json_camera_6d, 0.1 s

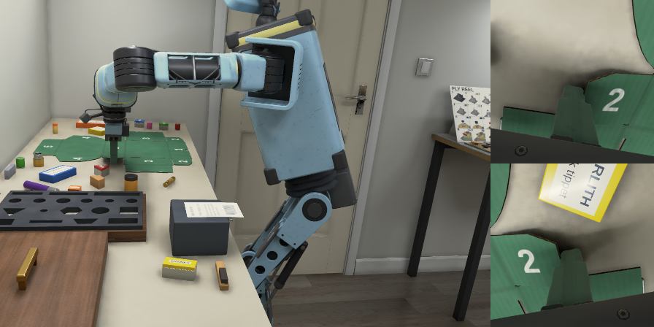R -497 -128 1746, -8 96 27, -23 -29 93, 0. L -410 -13 1387, -9 95 30, -24 -31 92, 0. Base. Camera 434, 9 -96 -28
{"right": {"position": [-0.497, -0.128, 1.746], "rotation": [-0.970, -0.016, -0.242, -0.228, -0.286, 0.931], "gripper": 0.000}, "left": {"position": [-0.410, -0.013, 1.387], "rotation": [-0.967, -0.014, -0.253, -0.236, -0.311, 0.921], "gripper": 0.000}, "base": [0.000, 0.000, 0.000]}

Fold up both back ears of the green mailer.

{"right": {"position": [-0.494, -0.139, 1.735], "rotation": [-0.970, -0.015, -0.243, -0.229, -0.283, 0.931], "gripper": 0.000}, "left": {"position": [-0.410, -0.030, 1.390], "rotation": [-0.968, -0.016, -0.251, -0.234, -0.314, 0.920], "gripper": 0.000}, "base": [0.000, 0.000, 0.000]}
